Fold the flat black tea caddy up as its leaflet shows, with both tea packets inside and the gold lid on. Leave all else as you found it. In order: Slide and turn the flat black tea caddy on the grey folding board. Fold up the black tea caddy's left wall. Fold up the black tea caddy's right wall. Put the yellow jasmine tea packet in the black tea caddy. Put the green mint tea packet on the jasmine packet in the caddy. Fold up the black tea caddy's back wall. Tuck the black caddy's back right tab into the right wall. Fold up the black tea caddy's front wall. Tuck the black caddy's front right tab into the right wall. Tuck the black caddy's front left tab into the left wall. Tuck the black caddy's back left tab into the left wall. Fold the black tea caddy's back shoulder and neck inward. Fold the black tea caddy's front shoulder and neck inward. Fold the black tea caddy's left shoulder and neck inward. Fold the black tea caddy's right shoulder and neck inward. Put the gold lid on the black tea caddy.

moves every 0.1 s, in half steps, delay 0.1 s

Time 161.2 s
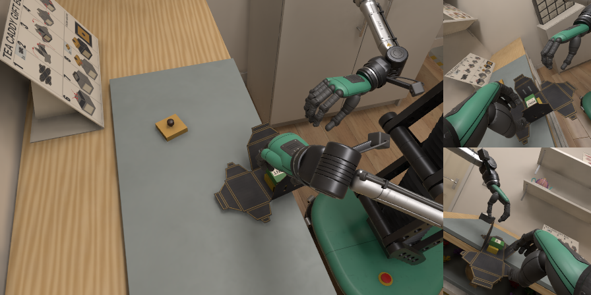C550 R559660399448575460426437477038t515520624i521573625m504574625r488574622l472576609e595617507 L533652360502599516544514411027t515474624i521432625m504432625r488434621l472432609e618620303

L495566512t500492500i500504500m500504500r500505500l500506500
L495550512t500497500i500505500m500504500
L496528506t500497500i500505500m500504500r500504500
Lt500498500i500504500m500504500
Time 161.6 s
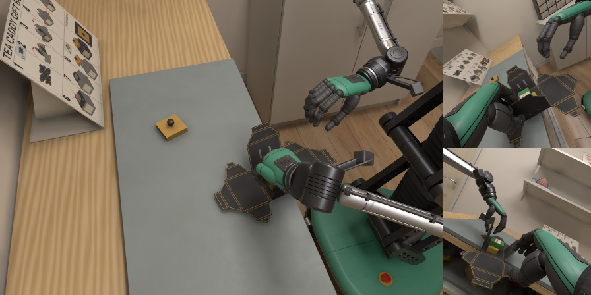C550 R559660399448575460426437477038t515520624i521573625m504574625r488574622l472576609e595617507 L532663362502599516544514411017t515469624i521438625m504437625r488439621l472438609e618624306

Li500503500
L500498500t500497500i500504500m500504500r500503500l500503500
Lt500497500i500505500m500504500r500505500l500506500
Lt499497500i500505500m500505500
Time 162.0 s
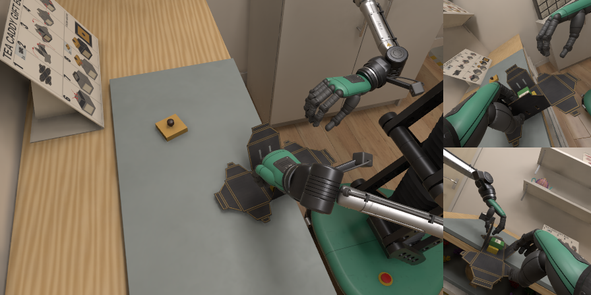C550 R559660399448575460426437477038t515520624i521573625m504574625r488574622l472576609e595617507 L532663362502599516544514411008t516465624i521443625m504442625r488443622l472441609e618624306

Lt499497500i500505500m500505500r500505500l501506500
Lt500497500i500505500m500505500r500505500
Lt500497500i500504500m500505500
Lt500496500m500503500
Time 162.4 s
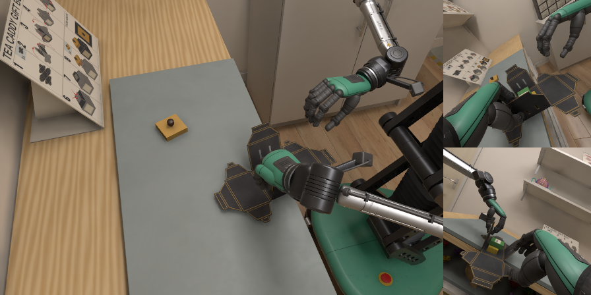C550 R559660399448575460426437477038t515520624i521573625m504574625r488574622l472576609e595617507 L532663362502599516544514411000t515463624i521448626m504448625r488449622l473447609e618624306

Lt500498499i500502499m500500499r500504500l500504500
Lt501492497i500505498m500501499
Lt502487495i500507497m500503498r500503500l500504500
Li499507497
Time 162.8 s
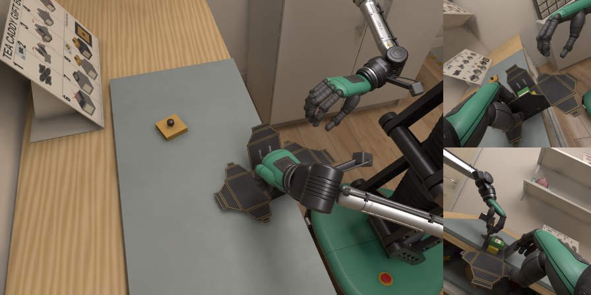C550 R559660399448575460426437477038t515520624i521573625m504574625r488574622l472576609e595617507 L532663362502599516544514411000t515461624i521449625m504448625r488452622l472450610e618624306

R500504500 Lt501487495i499508496m501504498
R501536502 Lt501486495i499509496
R501572502r500499500l500498500 Lm501505498
R502588495t500504500i500498500m500499500 Lm500505498
